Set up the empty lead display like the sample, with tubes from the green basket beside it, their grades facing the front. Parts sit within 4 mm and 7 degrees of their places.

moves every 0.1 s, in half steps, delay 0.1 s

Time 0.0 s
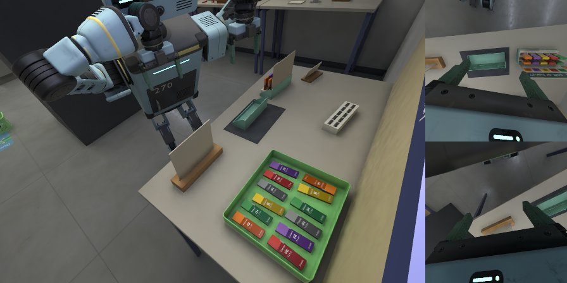C546 R446587415501600501584499554110e389545364 L522586446501600500584499555110e547531519

hold
L506494491
L514482477
L522470463
L529464454
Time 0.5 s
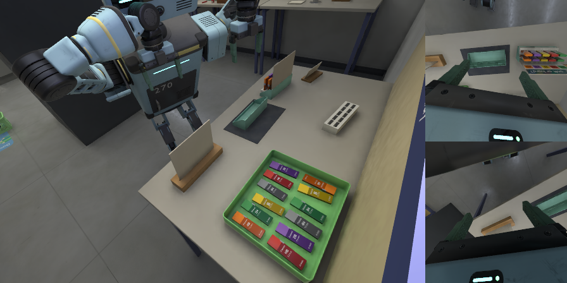C546 R446587415501600501584499554110e389545364 L525582442501600500584499555110e547529516

L529464454
L525470461
L516480477
L506492491
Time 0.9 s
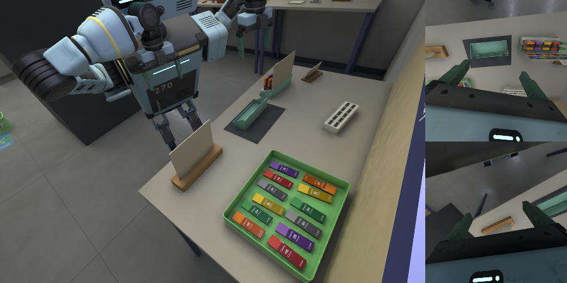C546 R446587415501600501584499554110e389545364 L531576434501600500584499555110e545527510

hold
hold
hold
B504498501
B516494503
